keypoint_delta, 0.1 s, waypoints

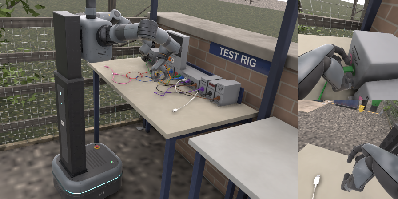R 110 577 1555, 33 88 -34, -88 15 -45, 18, tips 17 23 108, 26 71 109, 6 44 75, -13 40 67. L 61 684 2347, 59 71 37, 60 -8 -80, 9, tips 18 -28 107, 26 -64 109, 6 -44 75, -13 -40 69. Base. Camera 1568, 3 41 91, 100 -7 0

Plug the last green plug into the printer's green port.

R500500500504499503496501498t500500500i500500500m500500500r500500500 L489500496499500502504500495t500500500i500500500m500500500r500499499 B500500500
